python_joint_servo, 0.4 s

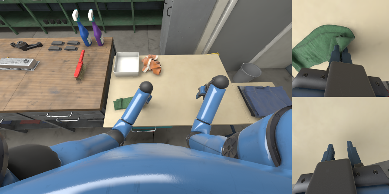R joints 29 8 111 3 -110 -16, 454 -406 901, 17 -3 -99, -19 -98 0, 35. L joints -33 15 89 -8 -102 -3, 476 -5 830, 10 11 -99, -56 -82 -14, 9. Torso joints 688. Base. Camera 95 -4 1596, 48 -3 -88, -6 -100 0
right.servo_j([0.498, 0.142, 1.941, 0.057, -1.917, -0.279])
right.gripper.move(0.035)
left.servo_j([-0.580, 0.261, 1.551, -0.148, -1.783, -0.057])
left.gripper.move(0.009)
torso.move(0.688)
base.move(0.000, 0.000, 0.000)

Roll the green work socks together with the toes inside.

left.servo_j([-0.454, 0.266, 1.598, 0.065, -1.823, -0.079])
left.gripper.move(0.004)
